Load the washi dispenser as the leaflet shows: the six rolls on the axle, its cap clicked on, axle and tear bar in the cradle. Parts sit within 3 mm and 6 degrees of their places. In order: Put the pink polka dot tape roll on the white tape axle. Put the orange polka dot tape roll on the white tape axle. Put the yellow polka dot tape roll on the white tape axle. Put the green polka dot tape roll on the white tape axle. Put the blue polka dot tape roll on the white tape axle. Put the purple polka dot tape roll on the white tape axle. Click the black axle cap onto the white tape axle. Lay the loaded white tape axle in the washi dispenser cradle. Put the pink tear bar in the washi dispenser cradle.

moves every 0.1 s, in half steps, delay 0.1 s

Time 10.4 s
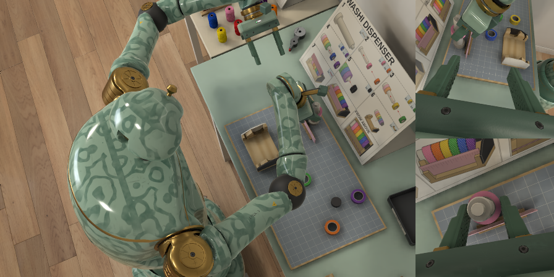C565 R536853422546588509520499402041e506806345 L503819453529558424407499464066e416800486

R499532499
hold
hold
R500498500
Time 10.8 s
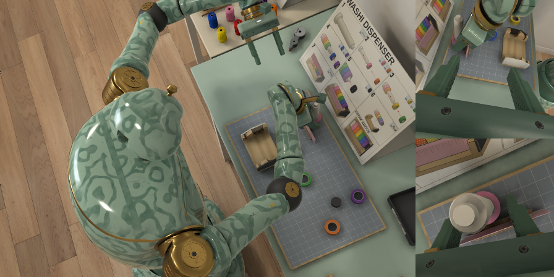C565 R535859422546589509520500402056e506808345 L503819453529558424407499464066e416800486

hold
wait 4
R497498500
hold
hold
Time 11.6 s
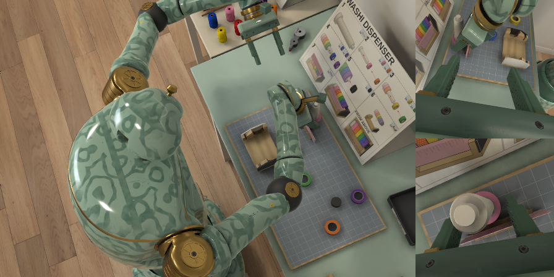C565 R535859422546589509520500402056e505808345 L503819453529558424407499464066e416800486

hold
R493460498
R484422496
R480396491
R479396484499500499500
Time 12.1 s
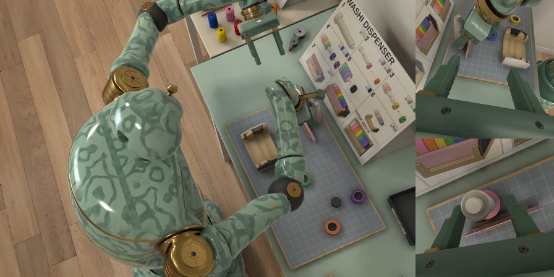C565 R533849422546588510520500402056e508803344 L503819453529558424407499464066e416800486

R482410459
R488434431
R497472405
R503508391
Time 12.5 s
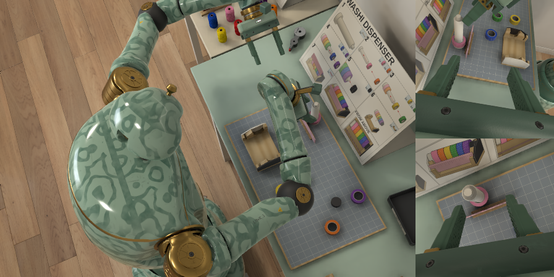C565 R530832412547588510520500402056e516800334 L503819453529558424407499464066e416800486

R507530387
R507534387
R506536388
R506536388
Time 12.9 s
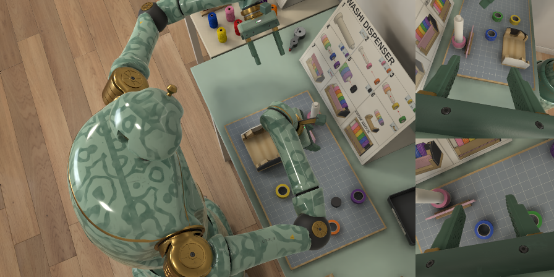C565 R532837389547588510520500402056e522805311 L503819453529558424407499464066e416800486

R507536387
R507534387e489526385
R506534388e479526384
R506534391e472518385
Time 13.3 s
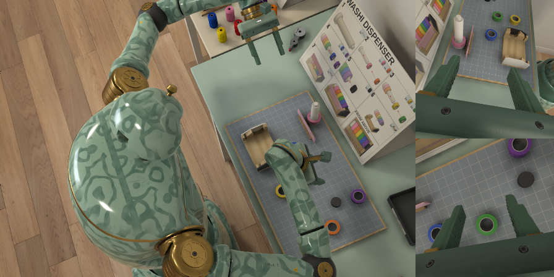C565 R533844366547588510520500402056e520810287 L503819453529558424407499464066e416800486

R505530405500500503500e469508399
R505522425e471502419
R502512456
hold
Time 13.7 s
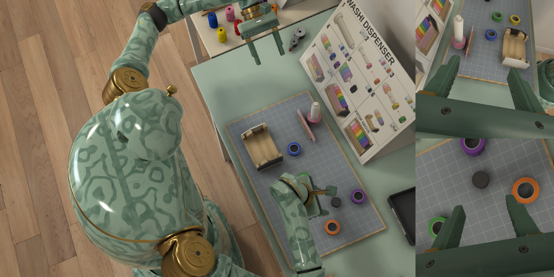C565 R535850348546588510520501402056e514811270 L503819453529558424407499464066e416800486

hold
hold
R514500472
R529502447
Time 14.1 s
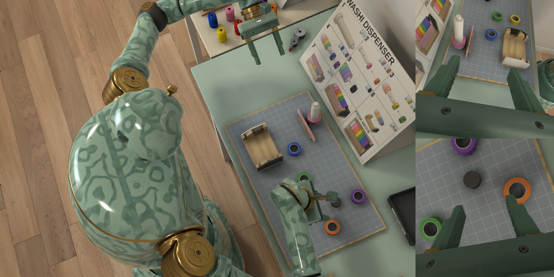C565 R535850347546588510520500402056e514811268 L503819453529558424407499464066e416800486

R532500441
R526498452
R516500473
R507500490
